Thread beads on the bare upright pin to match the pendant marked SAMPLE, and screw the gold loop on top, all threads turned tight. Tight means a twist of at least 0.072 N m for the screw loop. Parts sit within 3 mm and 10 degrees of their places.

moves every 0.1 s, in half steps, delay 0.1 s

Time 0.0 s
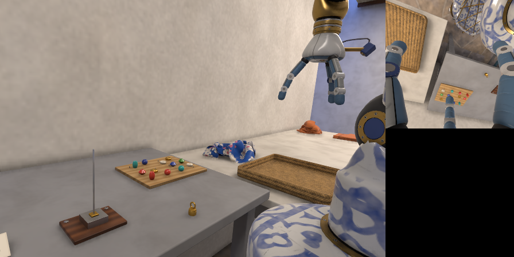C509 R582502397500600499418500443142t500418647i571541647m429541647e580426317

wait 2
B501499500
B501498500
B502497500
B503496500
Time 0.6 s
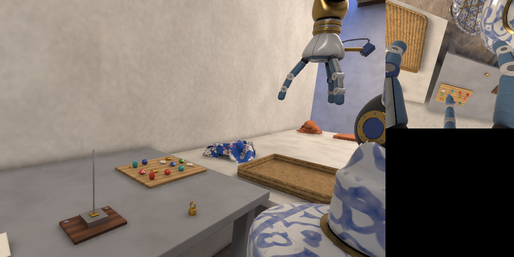C509 R582502398500600499418500443142t500418647i571541647m429541647e581426318

B503495500
B504494500
B504493500
B504493500
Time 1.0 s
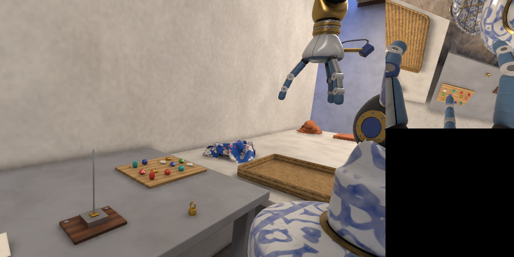C509 R583502401500600499418500443142t500418647i571541647m429541647e582426320

B505493500
B506492500
B506491500
B506491500
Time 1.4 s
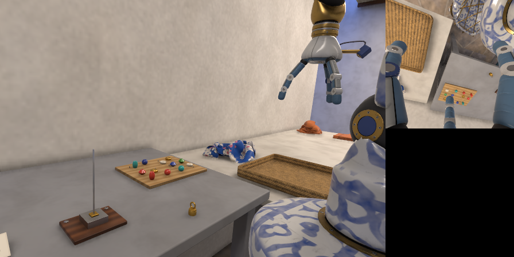C509 R585502405500600499418500443142t500418647i571541647m429541647e583426324

B505491500
B505492500
B506492500
B506492500
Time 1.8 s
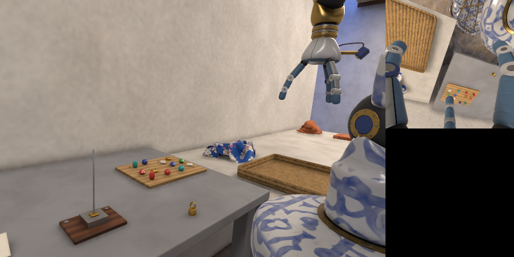C509 R586502409500600499418500443142t500418647i571541647m429541647e585426328

B505492500
B505492500
B505493500
B504494500
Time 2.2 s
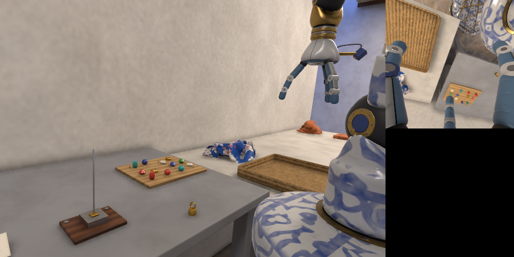C509 R588502413500600499418500443142t500418647i571541647m429541647e586426332

B503495500
B503495500
B502496500
B502497500
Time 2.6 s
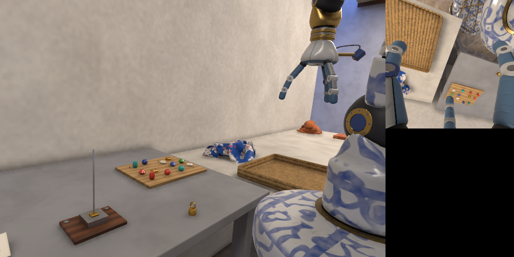C509 R589502415500600499418500443142t500418647i571541647m429541647e587426334

hold
hold
hold
hold
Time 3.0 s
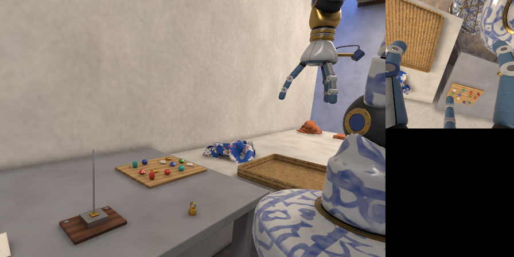C509 R589502415500600499418500443142t500418647i571541647m429541647e588426335

hold
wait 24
R481508502500498500500t500503500i497499500m503499500
R457518504500496500500t500509500i493496500m507496500
R437526507500494500500t500512500i490494500m510494500
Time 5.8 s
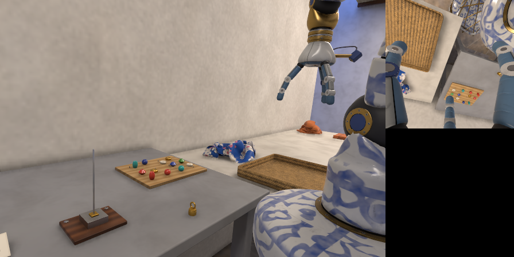C509 R584504416500600499419500442140t500422647i567539647m433539647e587426336

R425532508t500510500i491494500m509494500
R419536508501496502500t500507500i491495500m509495500
R417534507501494502500t500506500i491495500m509495500
R415534509501494502500t500505500i491495500m509495500
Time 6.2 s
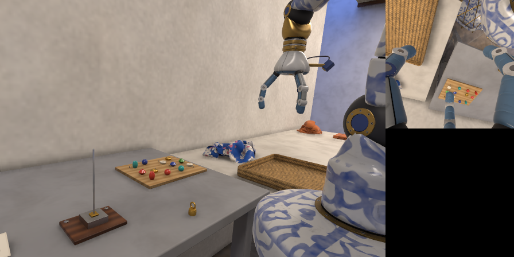C509 R565512418501600499421500438111t500435647i554531647m446531647e585426341

R416536510t500506500i491495500m509495500
R416536510500496503500t500507500i491495500m509495500
R415534509500494503500t500508500i491494500m509494500
R415534509501494502500t500508499i490494499m510494499
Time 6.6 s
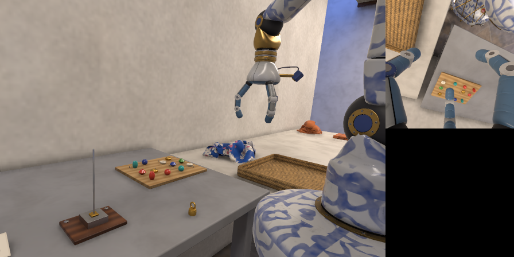C509 R549519420501600499423500436092t500442647i545526647m455526647e581426351

R415536509501496502500t500508499i490494495m510494495
R415536509501496502500t500508500i490494491m510494491
R415536509500494503500t500508500i489494487m511494487
R418534509500494503500t500511495i490494490m510494490
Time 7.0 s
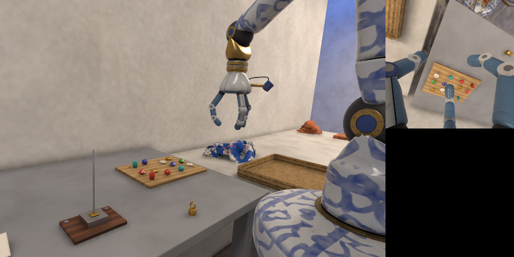C509 R530527421501600499426500433064t500452647i531518638m469518638e573428363

R416536510502496503500t500512490i490495494m510495494
R415536509502496503500t500511488i492496498m508496498
R415534509501494502500t500512491i496498500m504498500
R416534510501494502500t500509495i497498500m503498500
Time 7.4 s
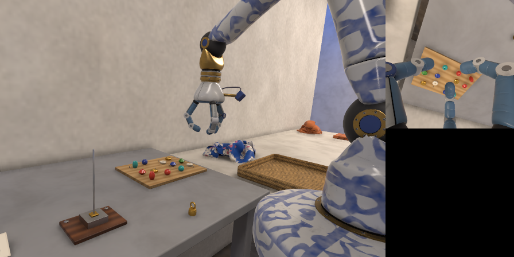C509 R510536423501600499429500430037t500470634i521513633m479513633e563432374

R416536510t500507498
R416536510500496503500t500505500
R415536509500494503500t500500502
R416534510501494502500t500498500i494496497m506496497
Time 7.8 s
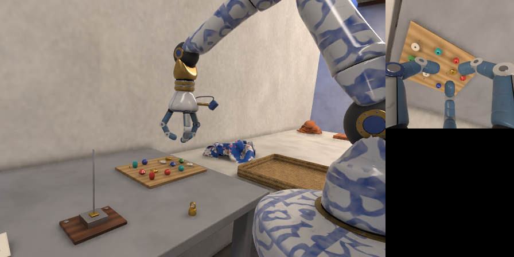C509 R491544425501600499432500427032t500474634i520511632m480511632e551441383

R418536509501496502500t500502499i500500501m500500501
R428542509502496503500i501501501m499501501
R443546509502496503500i503502501m497502501
R467540506
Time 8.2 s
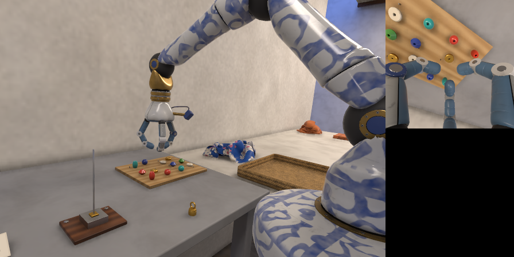C509 R478552427501600500434500425030t500476632i519511633m481511633e539451388

R485532504
R497518502
hold
hold
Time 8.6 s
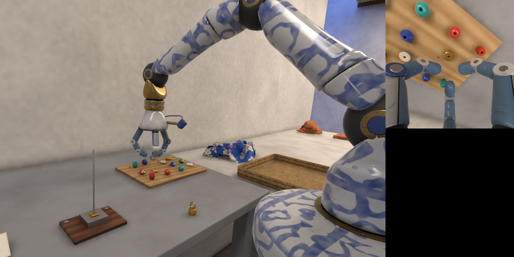C509 R476557427500600500434500425031t500476632i520512632m480512632e537454390

hold
R509518498
R516536498
R513540500
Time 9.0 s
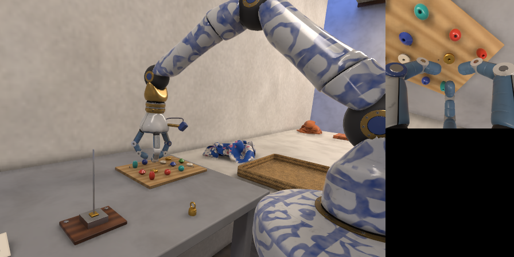C509 R478562427500600500434500425031t500476632i520512632m480512632e537454390

R504536502
R500530500
R499524498
R500518500
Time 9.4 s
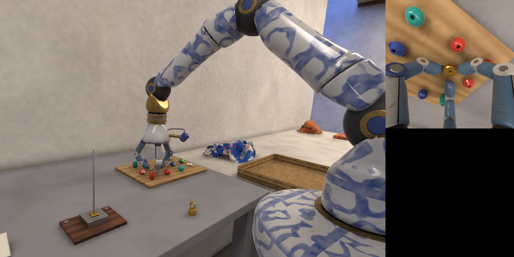C509 R478568427500600500434500425031t500476632i520512632m480512632e535457392

R500510500
R500504500
hold
Ri500500501
Rt500500501
Rt500503501i498499501m502499501
Rt500505501i496498501m504498501
hold
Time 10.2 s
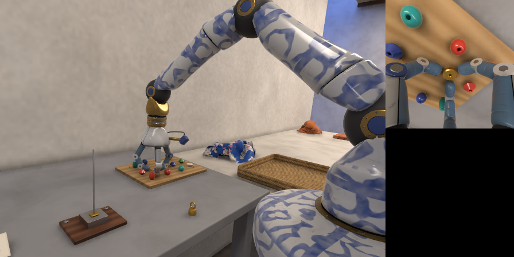C509 R478569427500600500434500425028t500478632i519511632m481511633e535458392

Rt500504500i496497500m504497500
Rt500503500i496497500m504497500
Rt500501500i500500501m504497500
Rt500500499i498499498m503499498
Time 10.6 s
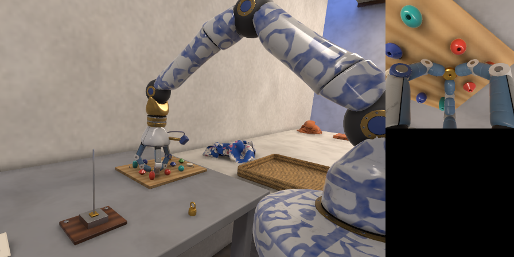C509 R478569427500600500434500425019t500482633i516509633m485508633e535457392

Rt500504497i493496495m507496495
Rt500508495i488494492m511494492
Ri488493492
R502500499i489494493
R502488499
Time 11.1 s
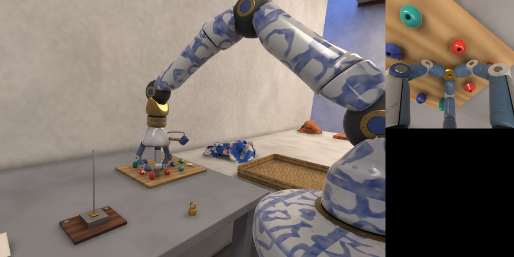C509 R479569427500600500434500425017t500483631i514508631m486508631e535458392

R500470500
R499442496500502500500
R496424485499506498500
R491426459499508498500
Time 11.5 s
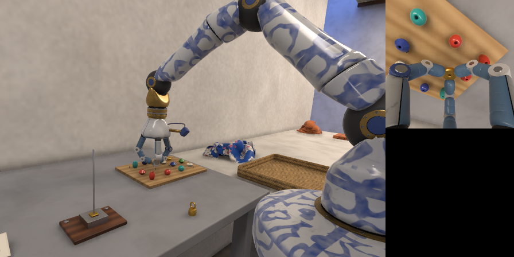C509 R478556425500600500432500427017t500483631i514509631m486508631e538452389

R483436434500508500500
R479446419500508500500
R477452413499508498500
R478456411499508498500
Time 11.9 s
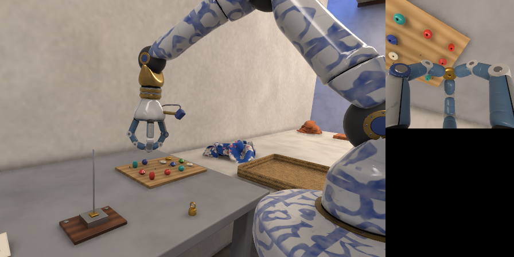C509 R474545409500600500428500431017t500483631i514509631m486508631e540445378

R478456411499508498500
R479454412499508498500i490493493
R477456413498508501500
R478458411498508501500
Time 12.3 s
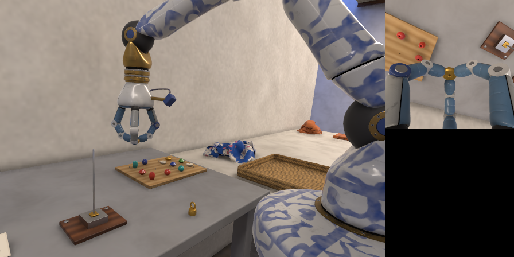C509 R469536390500600501423500436017t500483631i514508631m486508631e541440369

R476458409499508498500
R476462409499508498500
R476466409497508500500
R479474412497506500500
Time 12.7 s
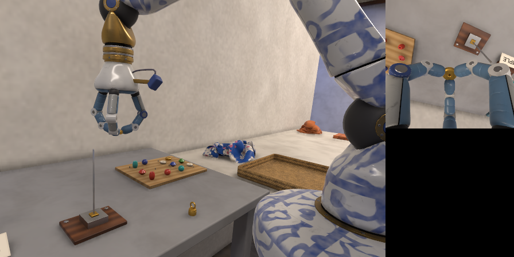C509 R463527370500600500419500441017t500483632i515508631m486508631e540438361

R481484421500506500500
R485496443500504500500
R490504465
R496506485
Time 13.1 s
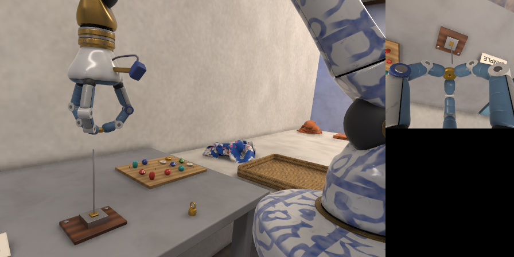C509 R460526357500600500418501443017t500483632i515508631m486508631e538439357

hold
hold
hold
R498516504
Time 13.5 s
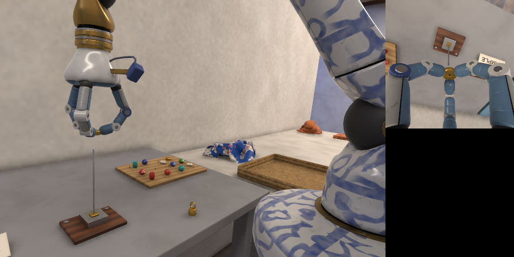C509 R460526356500600500418500443017t500483632i515508631m486508631e538439357

R495530507
R495528507
R500520503
R501514502
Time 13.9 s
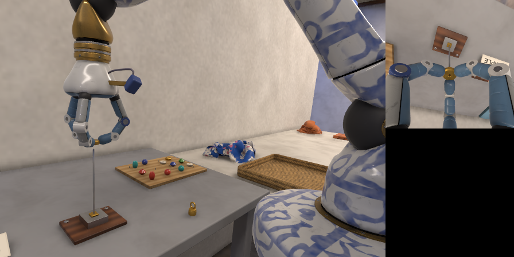C509 R459532357500600500418500443017t500483632i515508631m486508631e536441358

R500516500
R500528500
R500542500
R500558500
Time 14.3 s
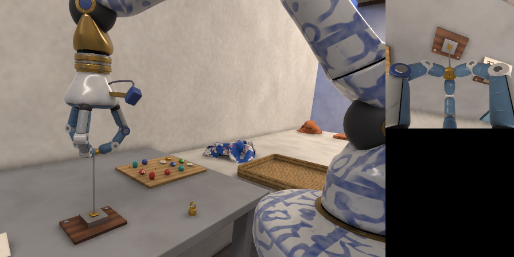C509 R459538357500600500418500443017t500483632i515508631m486508631e534442358

R500566500
R500562500
R500548500
R500526500
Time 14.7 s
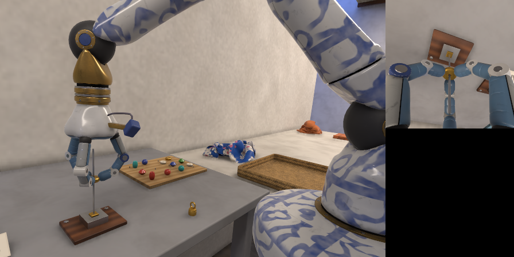C509 R459552357501600500418501443017t500483632i515508631m486508631e529446359

hold
Rt500508495i490492494
Rm509494495
Rt500506496i492494495m507495496
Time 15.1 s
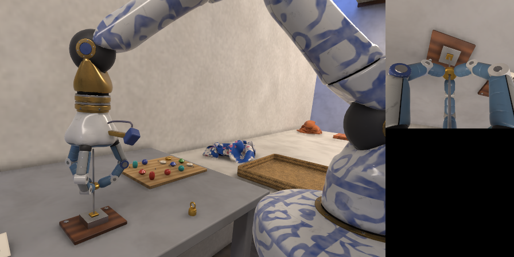C509 R459552357500600500418500443017t500483632i515508632m487508632e529447359

Rt500502499i497498498m502498499
Rt500499500i500501500m500500499
Rt500499500i501501500m499501500
Rt500498499i502501499m498502499
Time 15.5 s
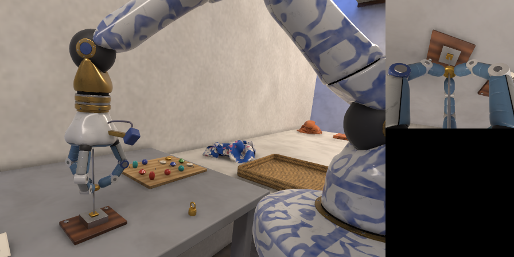C509 R459552357500600500418500443018t500482632i515508632m486507631e529447359

Rt500497500i503502500m496503500
R500496500m496502501
R500472500t500498501i502502501m497502501
R503444500m498501501
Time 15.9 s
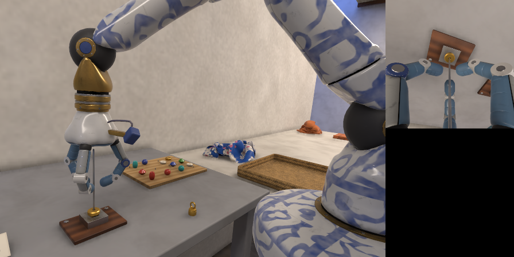C509 R459550357500600500418500443025t500479632i518510632m482510632e530446359

R503420500i501501501
R505408506500502500500
R514418530500504500500
R528440557499506498500
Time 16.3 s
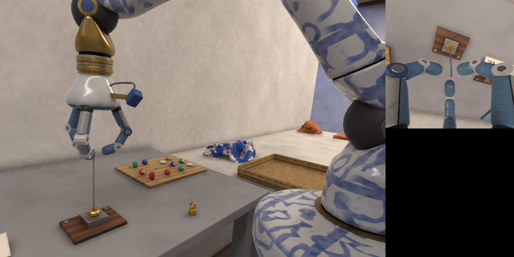C509 R461530362499600500417499445027t500478632i518511633m481511632e537440359

R536474581499506498500
R540504593502506499500
R543526593502506499500
R541536590500506500500e512498521
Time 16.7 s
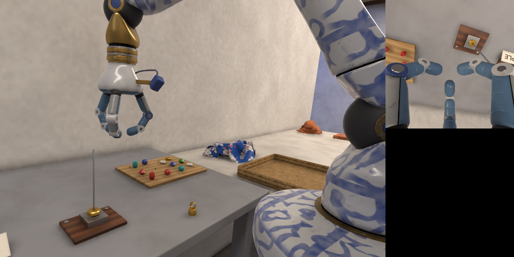C509 R469531379500600500414500448027t500478632i518511633m481511632e544437364

R540542589500506500500
R541546587502506499500
R541546587502506499500
R538546587500506500500
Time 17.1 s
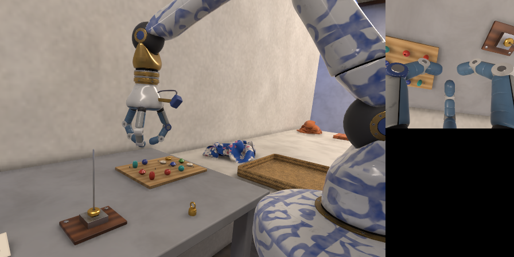C509 R478541398500600500412500452027t500478632i518511633m481511632e544439370

R538548587500506500500
R540548586503506500500
R537550578503506500500
R531552568500506500500
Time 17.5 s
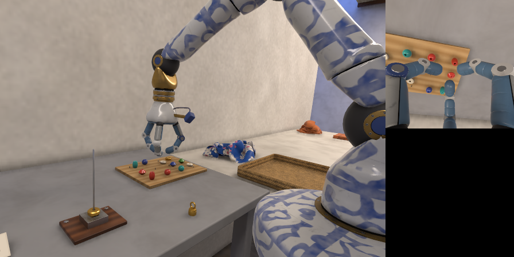C509 R487552416500600500410500456027t500478632i518511633m481511632e544443380

R519550544500506500500
R508540519
R502522503
hold
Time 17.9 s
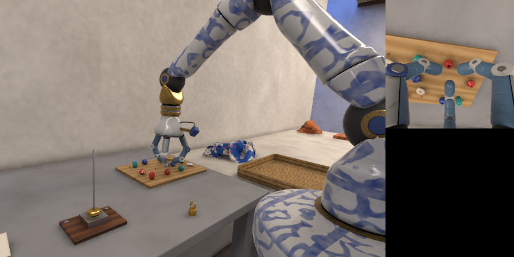C509 R489561422500600499409500458027t500478632i518511633m481511632e542447385

hold
R500498500
R500502500
R500514503
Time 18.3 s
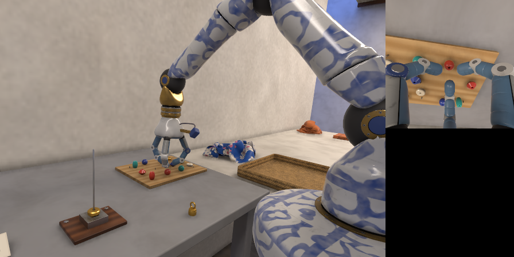C509 R489561422500600500409500458027t500478632i518511633m481511632e541447385

R500528503
R498532501
R502528499
R500518500
